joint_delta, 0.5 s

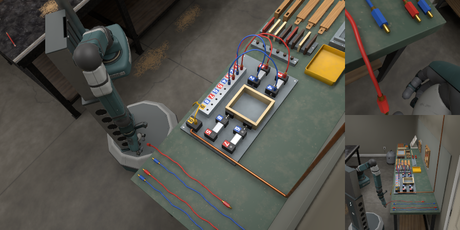R joints 89 49 126 -8 35, 96 -380 788, 34 31 -89, -45 -78 -44, 14, tips 17 27 106, 17 67 107, 6 44 74. Torso joints 694. Base. Camera 327 -1014 2100, -3 50 -87, 96 -22 -16

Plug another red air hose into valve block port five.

R463552488428520501t501500500i500500500m500500500 B500500500
